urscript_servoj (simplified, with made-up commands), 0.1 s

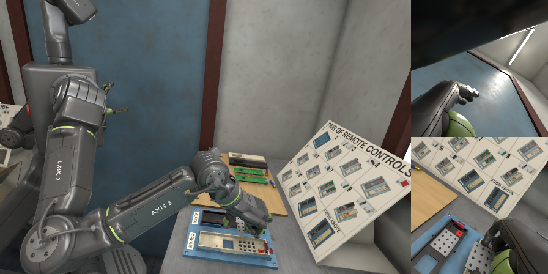R joints -24 43 50 113 51 -78 21, 332 -550 50, 12 15 -98, 84 -54 2, 24, tips 16 20 106, 16 74 108, 7 43 68, -10 41 61, -21 40 55. L joints -45 16 -17 138 6 65 -5, 217 147 264, 84 -24 49, 44 -24 -86, 96, tips 15 12 123, 21 -106 124, 4 -106 125, -13 -107 122, -28 -104 102. Torso joints 361. Base. Camera -18 -821 435, 56 76 -33, 81 -58 8
right: servoj([-0.4184, 0.7557, 0.8644, 1.9809, 0.8972, -1.3605, 0.3631])
right: rq_move(191)
right: set_thumb([0.016, 0.020, 0.106])
right: set_index([0.016, 0.074, 0.108])
right: set_middle([0.007, 0.043, 0.068])
right: set_ring([-0.010, 0.041, 0.061])
right: set_little([-0.021, 0.040, 0.055])
left: servoj([-0.7799, 0.2728, -0.3016, 2.4166, 0.1043, 1.1432, -0.0823])
left: rq_move(0)
left: set_thumb([0.015, 0.012, 0.123])
left: set_index([0.021, -0.106, 0.124])
left: set_middle([0.004, -0.106, 0.125])
left: set_ring([-0.013, -0.107, 0.122])
left: set_little([-0.028, -0.104, 0.102])
set_torso([0.361])
set_base([0.000, 0.000, 0.0000])

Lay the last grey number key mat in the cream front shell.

right: servoj([-0.4135, 0.7217, 0.8176, 1.9584, 0.7568, -1.3247, 0.4423])
right: rq_move(199)
right: set_thumb([0.016, 0.021, 0.106])
right: set_index([0.016, 0.071, 0.107])
right: set_middle([0.006, 0.043, 0.068])
set_base([0.000, 0.000, -0.0001])
